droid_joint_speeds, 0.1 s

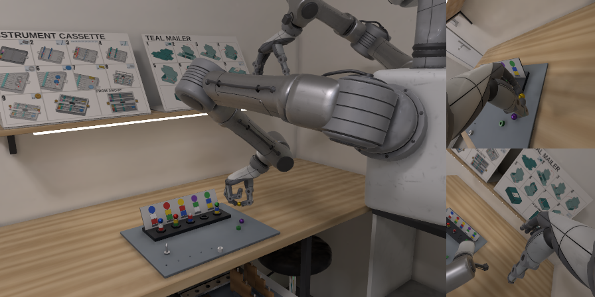R joints 102 65 -56 107 -95 96 -116, 545 -141 451, 0 0 -100, 100 0 0, 104, tips 9 -10 133, 25 112 135, 7 113 135, -11 113 131. L joints 97 22 -113 113 59 -82 152, 574 -13 47, 1 1 -100, -85 -52 -2, 2, tips 18 -38 122, 19 -64 124, 7 -47 75, -11 -44 67. Torso joints 750. Base. Camera -158 824 497, 67 -70 -23, -73 -69 -2

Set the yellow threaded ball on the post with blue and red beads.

[-0.03, 0.01, -0.01, 0.03, -0.01, -0.02, 0.01, 0.00, 0.000, 0.000, 0.000, 0.000, 0.000, 0.000, 0.000, 0.000, 0.000, 0.000, 0.000, 0.000, -0.01, 0.40, -0.10, 0.08, -0.01, 0.08, -0.04, 1.00, -0.009, -0.003, -0.002, 0.000, 0.000, 0.000, 0.000, 0.000, -0.010, 0.000, 0.000, -0.016, 0.015, 0.000, 0.000, 0.00]
